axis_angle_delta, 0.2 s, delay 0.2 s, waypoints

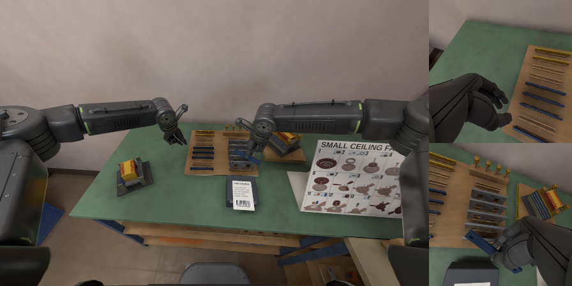R 505 -121 1013, -32 28 -90, 77 -48 -42, 1, tips 13 32 104, 21 45 106, 5 46 105, -8 36 47, -19 35 42. L 578 152 1005, -10 -51 -85, -58 -67 47, 14, tips 13 -26 104, 20 -53 105, 5 -53 105, -8 -34 55, -18 -33 50. Base. Head 0 46. Camera 138 20 1461, 69 -1 -72, 0 -100 1

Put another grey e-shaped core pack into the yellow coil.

right position: -0.2 -1.4 0.0; rotation: 0.95 -0.29 -0.12 0.7; gripper: 0.0; thumb: 0.2 1.5 -0.6; index: -0.2 -0.8 -0.3; middle: 0.0 -0.9 -0.5; ring: 0.0 0.0 0.0; little: 0.0 0.0 0.0
left position: -0.2 -1.4 0.4; rotation: 0.72 -0.01 0.70 0.7; gripper: 1.5; thumb: 0.0 0.0 0.1; index: 0.0 0.0 0.0; middle: 0.0 0.0 0.0; ring: 0.0 0.0 0.0; little: 0.0 0.0 0.0
base: -0.4 -3.7 -3.1
